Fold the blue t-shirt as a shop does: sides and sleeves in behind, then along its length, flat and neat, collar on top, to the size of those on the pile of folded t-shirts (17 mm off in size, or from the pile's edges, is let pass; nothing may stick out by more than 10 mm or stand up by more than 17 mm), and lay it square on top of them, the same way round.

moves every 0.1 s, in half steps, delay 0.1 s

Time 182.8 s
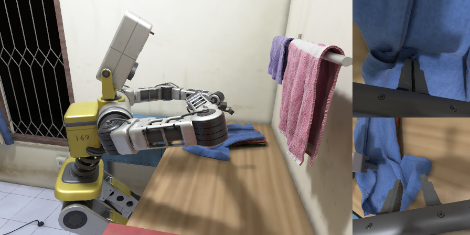C522 R540615485544581539532526409033e518566392 L547644538500600505499505400002e484590570

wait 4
L494486500497500500500
L486470500497502500500
L482464502497504500500
L483466503497504500500
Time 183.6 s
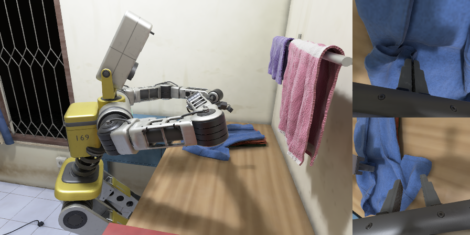C522 R540615486544581539532526409033e519566392 L545639538500600503498503400002e483589571

L482468505496502501500
L482468507494502500500
L479468510494504500500
L478468515
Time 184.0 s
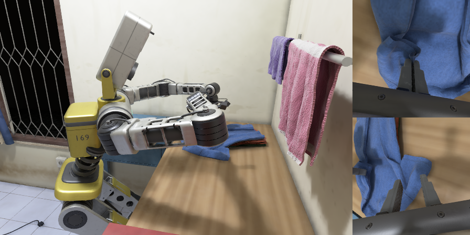C522 R540615485544581539532526409033e518566392 L541632539500600500496500400002e480587575

L476468519497504500500
L474468525497504500500
L472468526496502501500
L475470523496504501500
